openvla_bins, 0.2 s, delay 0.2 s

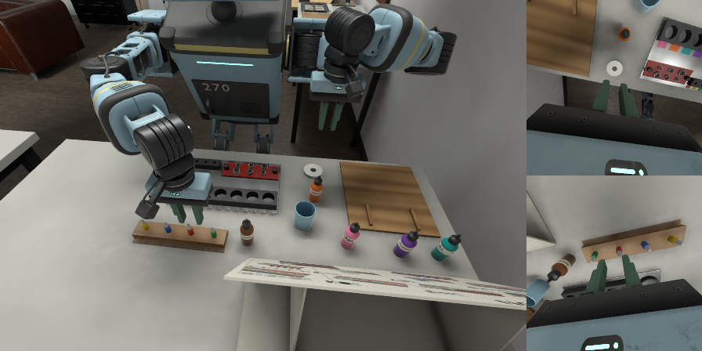R -159 91 549, -1 70 71, -100 -7 6, 28. L 160 -128 625, -1 70 71, -99 -8 6, 18. Base. Camera 543, 2 -70 -71

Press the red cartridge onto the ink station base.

125 137 137 128 128 128 66 128 128 128 128 128 128 42 128 128 128
